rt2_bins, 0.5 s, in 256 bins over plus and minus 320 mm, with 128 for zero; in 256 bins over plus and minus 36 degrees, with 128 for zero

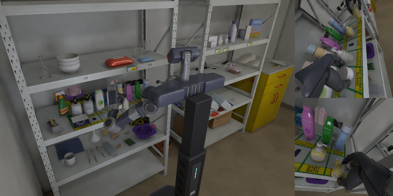R 516 -161 88, 8 20 -98, 96 -28 2, 37, tips 15 20 124, 24 72 125, 6 72 126, -10 43 56, -22 42 51. L 535 235 93, 12 10 -99, -59 81 0, 36, tips 16 -20 124, 23 -72 125, 6 -71 125, -10 -43 56, -22 -41 51. Base. Camera -834 812 942, 75 -47 -47, -53 -85 0

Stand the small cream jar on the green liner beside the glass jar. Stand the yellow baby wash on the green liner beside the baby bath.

0 157 131 121 116 139 172 195 128 128 128 128 128 128 128 128 128 128 128 128 128 128 128 148 131 109 129 128 159 198 128 128 128 128 128 128 128 128 128 128 128 128 128 128 128 128 128 128
